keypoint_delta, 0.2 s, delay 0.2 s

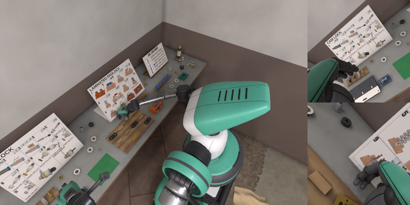R -226 1099 752, 1 100 2, -93 0 36, 38, tips 15 22 124, 23 74 126, 6 75 125, -10 40 66, -21 39 60. L -275 746 156, 0 100 0, 82 0 -57, 96, tips 15 12 123, 21 -106 124, 4 -106 125, -13 -107 122, -28 -104 102. Base. Camera 1127, 0 77 64, 100 0 0

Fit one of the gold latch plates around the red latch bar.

R503495499504500499494499503t500495501i500500500m500500500r500500500l500500500 L500500500 B500500500
